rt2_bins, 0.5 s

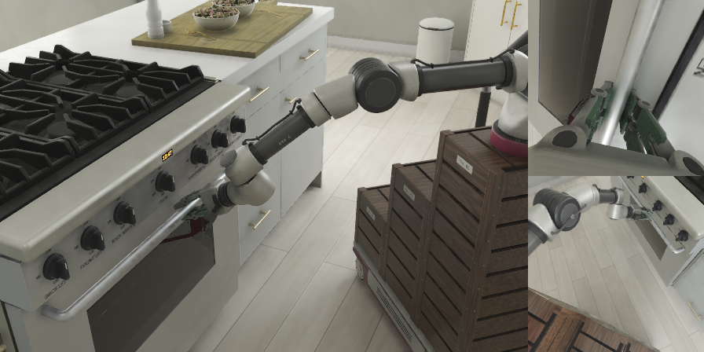R 35 -949 688, -58 -65 -49, -33 -37 87, 23. Camera 1431 -1102 1556, -84 23 -49, 27 96 -2

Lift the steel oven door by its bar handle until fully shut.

0 129 130 127 128 128 127 159
